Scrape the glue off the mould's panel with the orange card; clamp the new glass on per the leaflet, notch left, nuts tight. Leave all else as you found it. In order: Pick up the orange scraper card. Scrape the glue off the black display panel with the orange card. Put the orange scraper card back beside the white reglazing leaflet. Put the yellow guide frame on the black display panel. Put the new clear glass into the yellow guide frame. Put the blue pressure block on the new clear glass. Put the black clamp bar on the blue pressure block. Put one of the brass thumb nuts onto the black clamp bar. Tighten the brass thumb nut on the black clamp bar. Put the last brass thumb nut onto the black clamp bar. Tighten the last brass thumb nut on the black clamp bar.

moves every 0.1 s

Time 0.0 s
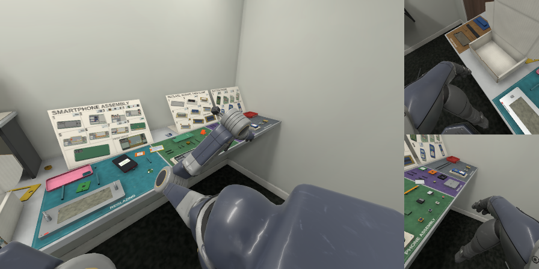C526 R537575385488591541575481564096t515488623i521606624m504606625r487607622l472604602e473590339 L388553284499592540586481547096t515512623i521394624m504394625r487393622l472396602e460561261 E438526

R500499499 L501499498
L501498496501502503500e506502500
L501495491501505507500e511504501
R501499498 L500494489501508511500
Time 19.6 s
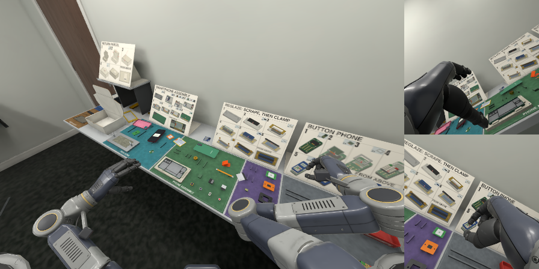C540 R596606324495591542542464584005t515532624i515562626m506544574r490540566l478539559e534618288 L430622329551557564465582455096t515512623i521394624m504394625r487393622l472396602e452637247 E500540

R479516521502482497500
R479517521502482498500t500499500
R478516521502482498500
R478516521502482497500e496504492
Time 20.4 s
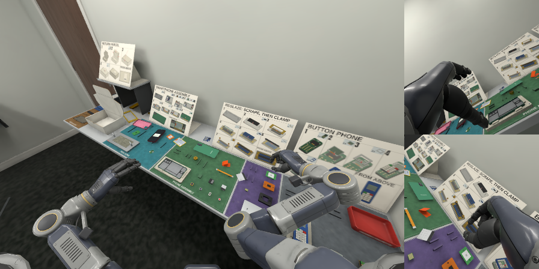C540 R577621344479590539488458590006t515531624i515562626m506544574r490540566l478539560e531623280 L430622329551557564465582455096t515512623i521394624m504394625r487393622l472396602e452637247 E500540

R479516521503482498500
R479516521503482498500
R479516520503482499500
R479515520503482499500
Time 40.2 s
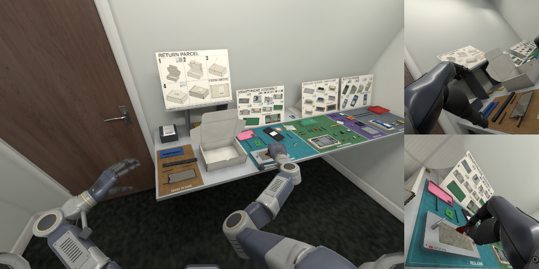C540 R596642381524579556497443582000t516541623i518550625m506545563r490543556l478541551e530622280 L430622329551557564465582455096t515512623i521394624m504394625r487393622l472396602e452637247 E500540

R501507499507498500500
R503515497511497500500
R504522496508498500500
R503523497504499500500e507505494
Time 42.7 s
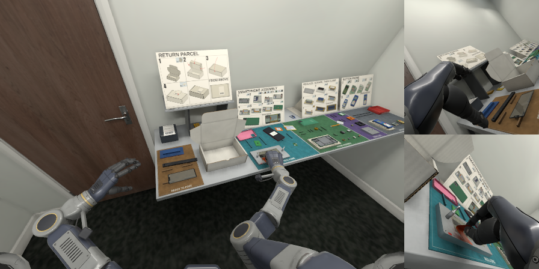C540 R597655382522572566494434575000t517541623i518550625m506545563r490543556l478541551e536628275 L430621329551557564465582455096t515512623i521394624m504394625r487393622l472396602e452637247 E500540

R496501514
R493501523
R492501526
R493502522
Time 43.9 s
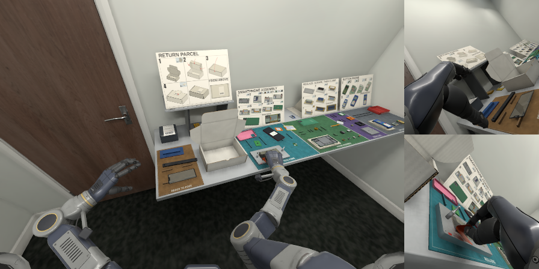C540 R597655382522572566494434575000t517541623i518551625m506545563r490543556l478541551e536628275 L430622329551557564465582455096t515512623i521394624m504394625r487393622l472396602e452637247 E500540

R499501515
R497501524
R495501527
R496501522
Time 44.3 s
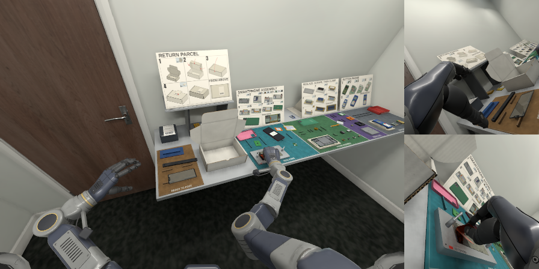C540 R596655391522572566494434575000t517541623i517551625m506545563r490543556l478541551e538624282 L430622329551557564465582455096t515512623i521394624m504394625r487393622l472396602e452637247 E500540

R498501514t503517493i503480491
R502501498
R506501485
R510501476e498507488
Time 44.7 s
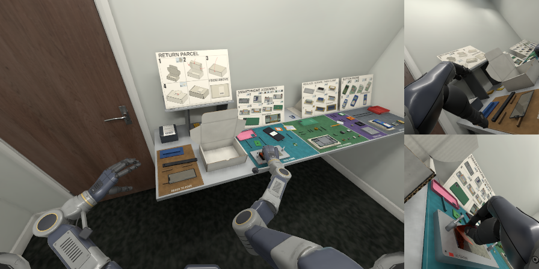C540 R596655391523572565494434575000t516541623i517551625m506545563r490543556l478541551e539624282 L430622329551557564465582455096t515512623i521394624m504394625r487393622l472396602e452637247 E500540

R512500473e498507487
R510500477
R506500486
R502500501
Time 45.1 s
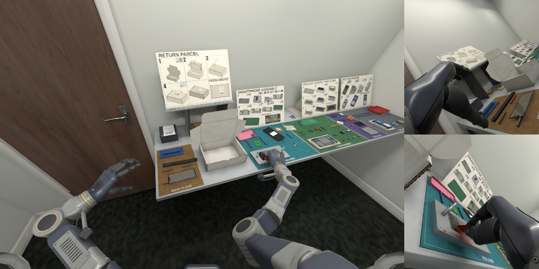C540 R600655383522572566494434575000t516541623i517551625m506545563r490543556l478541551e538627277 L430622329551557564465582455096t515512623i521394624m504394625r487393622l472396602e452637247 E500540

R498500515
R496501524
R495501527
R495502522
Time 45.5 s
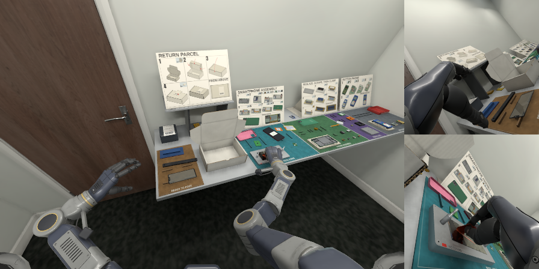C540 R599655392522572566494434575000t516541623i517551625m506545563r490543556l478541551e540623284 L430622329551557564465582455096t515512623i521394624m504394625r487393622l472396602e452637248 E500540

R497502514
R502502499
R507502485
R510501476e497508489
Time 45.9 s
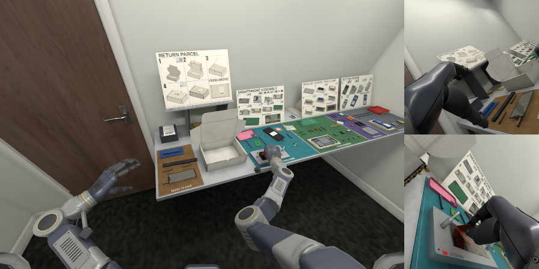C540 R600655392523572565494434575000t516541623i517551625m506545563r490543556l478541551e541623284 L430622329551557564465582455096t515512623i521394624m504394625r487393622l472396602e452637247 E500540

R511500474
R509500478
R507500484
R503500491
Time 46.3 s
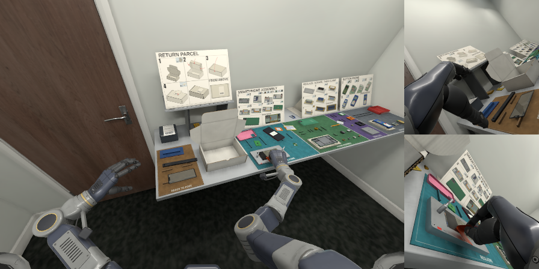C540 R603655383522572566494434575000t516541623i517551625m506545563r490543556l478541551e540626279 L430621329551557564465582455096t515512623i521394624m504394625r487393622l472396602e452637247 E500540

R501500497
hold
hold
R499501508
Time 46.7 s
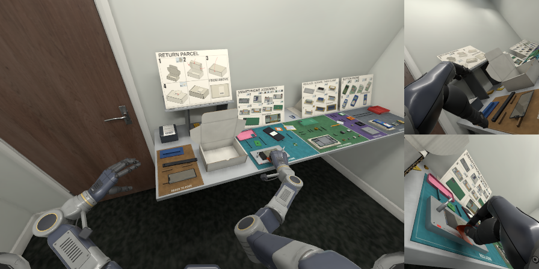C540 R603655383522572566494434575000t516541623i517551625m506545563r490543556l478541551e540626279 L430621329551557564465582455096t515512623i521394624m504394625r487393622l472396602e452637247 E500540

R497501519
R495502526
R495502527
R496502522
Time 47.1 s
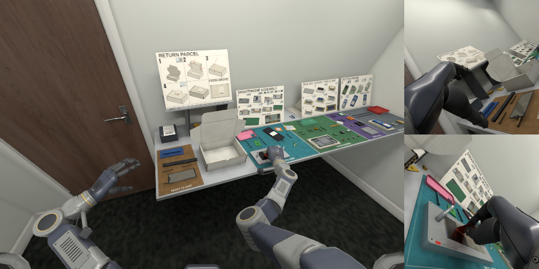C540 R602655392523572566494434575000t516541623i517551625m506545563r490543556l478541551e542622286 L430621329551557564465582455096t515512623i521394624m504394625r487393622l472396602e452637248 E500540

R497502514
R501502500
R506502486
R510502476t503516493i504479490e497507490
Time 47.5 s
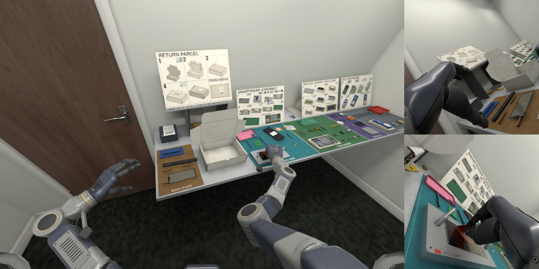C540 R602655393522572565494434575000t516541623i517551625m506545563r490543556l478541551e543622286 L430622329551557564465582455096t515512623i521394624m504394625r487393622l472396602e452637247 E500540

R511501473
R509500477
R507500486
R502500501t502519492i504481491
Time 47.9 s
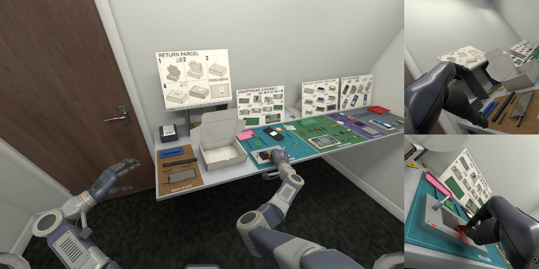C540 R606655384522572566494434575000t516539623i517549625m506545563r490543556l478541551e542625282 L430621329551557564465582455096t515512623i521394624m504394625r487393622l472396602e452637247 E500540

R498501515
R496501525
R495501527
R496502522t503517493
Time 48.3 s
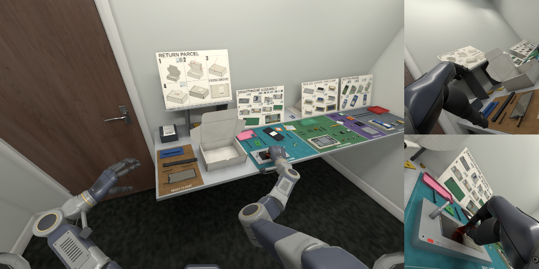C540 R605655393522572566494434575000t515541623i517550625m506545563r490543556l478541551e544621288 L430621329551557564465582455096t515512623i521394624m504394625r487393622l472396602e452637248 E500540

R497502514500500500500
R501502499
R506503486
R510502477
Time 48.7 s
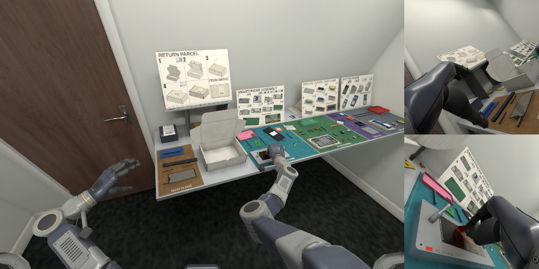C540 R605655394522572566494434575000t516540623i517550625m506545563r490543556l478541551e545621288 L430621329551557564465582455096t515512623i521394624m504394625r487393622l472396602e452637247 E500540

R512500473
R509500477e498506491
R506500486
R501501501
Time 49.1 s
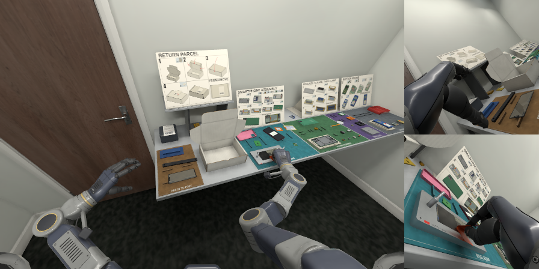C540 R609655385522572566494434574000t516540623i517550625m506545563r490543556l478541551e544624284 L430621329551557564465582455096t515512623i521394624m504394625r487393622l472396602e452637247 E500540

R498501515
R496501524
R495501527
R496502523
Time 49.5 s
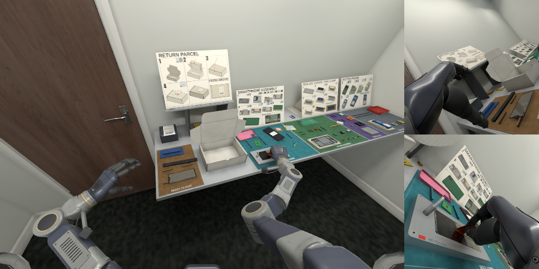C540 R608655394522572566495433574000t515541623i517550625m506545563r490543556l478541551e547620289 L430622329551557564465582455096t515512623i521394624m504394625r487393622l472396602e452637248 E500540

R497502515
R501502499
R506502485
R510502476
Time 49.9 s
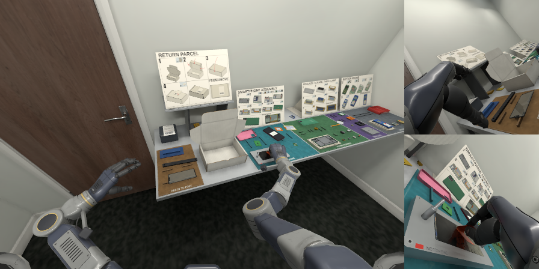C540 R608655394522572566494434575000t515541623i517550625m506545563r490543556l478541551e547620289 L430622329551557564465582455096t515512623i521394624m504394625r487393622l472396602e452637247 E500540

R511501473
R509500478e498505492
R506500487
R502501501
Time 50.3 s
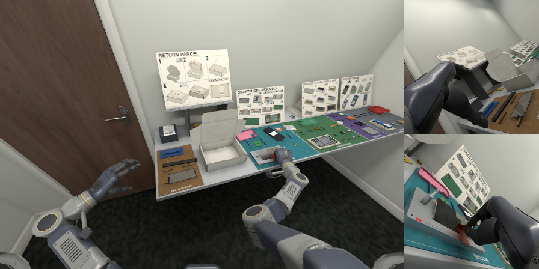C540 R611655386522572566494433574000t516540623i517551625m506545563r490543556l478541551e546623286 L430622329551557564465582455096t515512623i521394624m504394625r487393622l472396602e452637247 E500540

R499501513
R498501522
R497500527
R496501528
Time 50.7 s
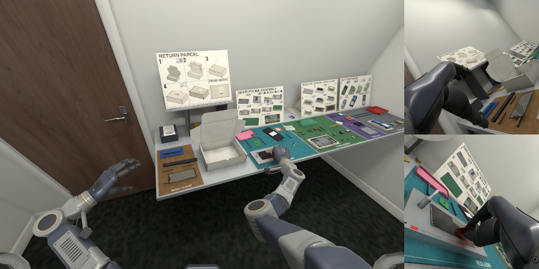C540 R611655394523572565495434575000t514533625i518543622m506545563r490543556l478541551e549620292 L430621329551557565465582455096t515512623i521394624m504394625r487393622l472396602e452637249 E500540

R495501523
R499503513t504527491
R503505502
R508506491
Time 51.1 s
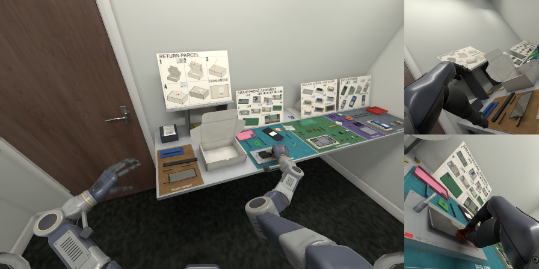C540 R612655395523573565495435576000t513532625i518541622m506545563r490543556l478541551e550619292 L430622330551557565465582455096t515512623i521394624m504394625r487393622l472396602e452637249 E500540

R510503484
R511500482t503524492i502487493
R508498483t504522492i503486493e499503497
hold
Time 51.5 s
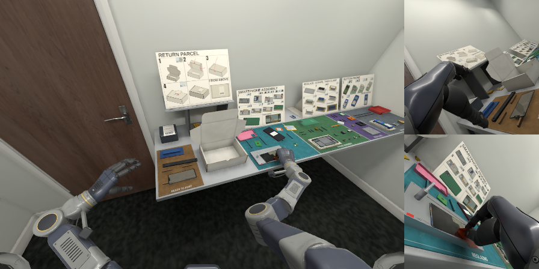C540 R615655386522572565495434575000t513536624i518544623m506545563r490543556l478541551e549622287 L430621329551557564465582455096t515512623i521394624m504394625r487393622l472396602e452637247 E500540

R500499496t504520492i503484491
hold
Ri503486492
R500500501
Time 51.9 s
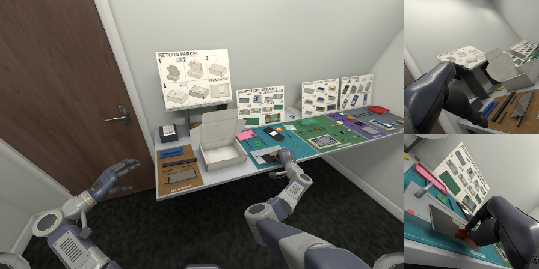C540 R615655386522572566494434575000t512536624i518544623m506545563r490543556l478541551e549622287 L430621329551557564465582455096t515512623i521394624m504394625r487393622l472396602e452637247 E500540

R499500509
R497501518t505520493i503485492
R495501524
R495500526
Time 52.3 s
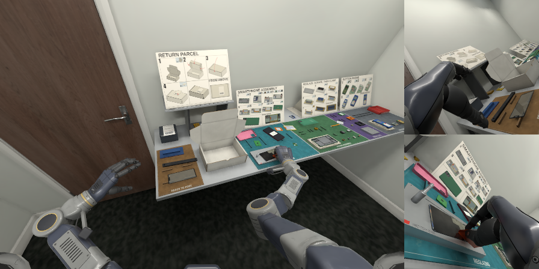C540 R614655393522572566494434575000t512536624i518544623m506545563r490543556l478541551e551619291 L430621329551557564465582455096t515512623i521394624m504394625r487393622l472396602e452637247 E500540

R496500521
R498500512
R503500497
R507500484
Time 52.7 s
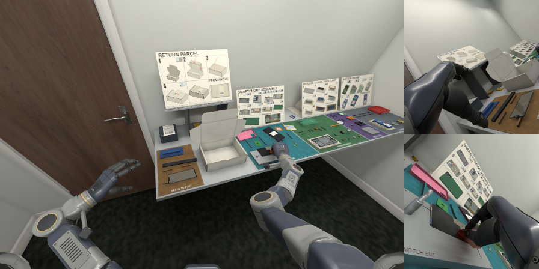C540 R613655398522572566494434575000t513535624i518544623m506545563r490543556l478541551e553616294 L430621329551557564465582455096t515512623i521394624m504394625r487393622l472396602e452637247 E500540

R510500475
R511500473
R509500477
R506500486t505520493i503484492
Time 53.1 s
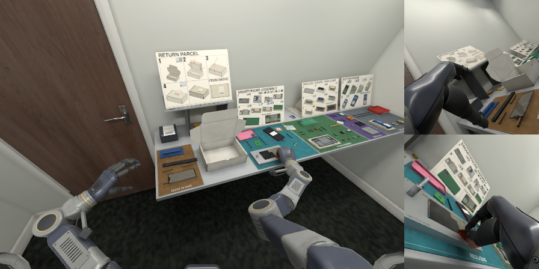C540 R617655389522572566494434575000t513535624i518544623m506545563r490543556l478541551e552620289 L430621329551557564465582455096t515512623i521394624m504394625r487393622l472396602e452637247 E500540

R501500501
R498500515
R496500524
R495500526t507521492
